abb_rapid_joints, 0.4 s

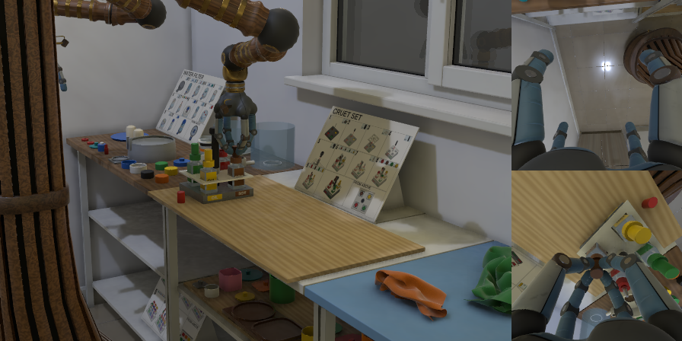R joints 28 68 -110 104 63 -77 -7, 550 -7 162, 0 0 -100, 1 100 0, 19, tips 0 -20 178, 19 0 178, 0 20 178, -19 -1 178. L joints 21 68 101 130 -66 -97 -21, 111 655 310, 0 0 -100, 66 -75 0, 195, tips 0 110 179, 110 0 179, 0 -110 179, -110 0 179. Torso joints 561. Base. Camera -548 -2062 698, 48 84 -25, 87 -49 0
T_ROB_R: MoveAbsJ [28.2,67.6,-110.1,103.8,62.5,-77.5,-6.7], vmax, fine, tool0;
T_ROB_R: g_MoveTo 19.4;
T_ROB_R: Set_thumb [0.0,-19.5,177.6];
T_ROB_R: Set_index [19.4,-0.2,177.7];
T_ROB_R: Set_middle [-0.3,19.5,177.7];
T_ROB_R: Set_ring [-19.4,-0.6,177.8];
T_ROB_L: MoveAbsJ [20.6,67.9,100.7,130.5,-66.1,-96.5,-20.5], vmax, fine, tool0;
T_ROB_L: g_MoveTo 195.4;
T_ROB_L: Set_thumb [0.0,109.7,178.9];
T_ROB_L: Set_index [109.7,0.0,178.9];
T_ROB_L: Set_middle [0.0,-109.8,178.8];
T_ROB_L: Set_ring [-109.8,0.0,178.8];
Set_torso [560.7];
Set_base [0.0,0.0,0.0];

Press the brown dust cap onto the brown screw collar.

T_ROB_R: MoveAbsJ [28.1,67.6,-110.1,103.7,62.5,-77.4,-6.8], vmax, fine, tool0;
T_ROB_R: g_MoveTo 30.5;
T_ROB_R: Set_thumb [0.0,-26.5,177.6];
T_ROB_R: Set_index [26.7,-0.2,177.5];
T_ROB_R: Set_middle [-0.3,27.8,177.5];
T_ROB_R: Set_ring [-27.6,-0.6,177.6];
